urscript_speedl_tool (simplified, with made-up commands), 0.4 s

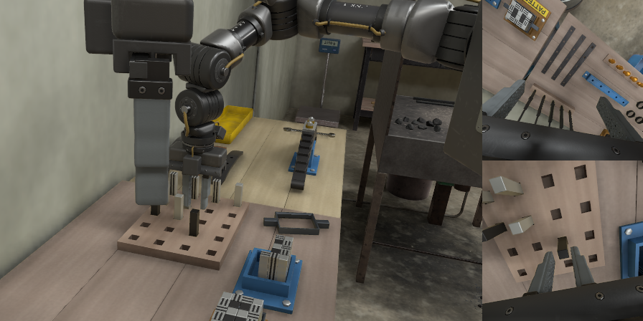R -62 439 866, 0 100 0, 97 -1 -23, 26. L -59 130 334, 0 100 0, 16 0 -99, 110. Base. Camera 537, 3 36 93, 100 -8 0

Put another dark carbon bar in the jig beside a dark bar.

right: speedl(in_tool([0.001, 0.001, 0.023, 0.00, 0.00, 0.00]), a=5)
right: rq_move(195)
left: speedl(in_tool([0.000, 0.000, 0.000, 0.00, 0.00, 0.00]), a=5)
left: rq_move(0)
set_base([0.000, 0.000, 0.000])
